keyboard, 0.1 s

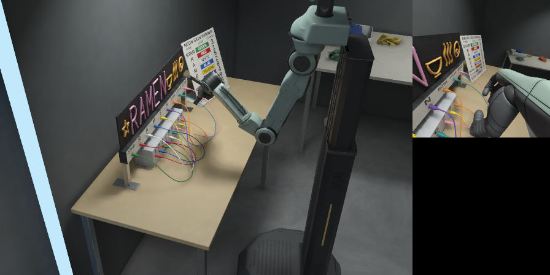R -32 1189 1966, -40 89 21, 41 -3 91, 25, tips 22 26 129, 22 86 131, 8 52 89, -13 48 80. Base. Camera 2305, 0 59 81, 100 0 0

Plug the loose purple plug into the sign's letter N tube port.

> d3 r2 s1
